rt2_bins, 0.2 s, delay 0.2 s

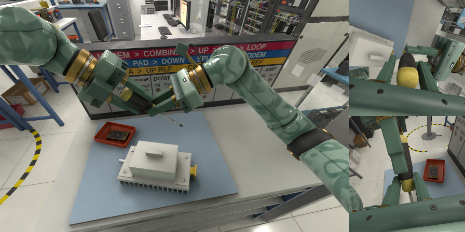R 446 12 253, -4 88 -47, 100 4 -2, 27. L 444 38 272, 3 -71 -71, 3 -71 71, 43. Base. Head -7 44. Camera 161 -10 493, 71 -9 -70, -12 -99 0

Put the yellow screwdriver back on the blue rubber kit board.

0 128 128 128 128 128 128 254 128 130 129 128 128 128 126 128 128 128 128 128
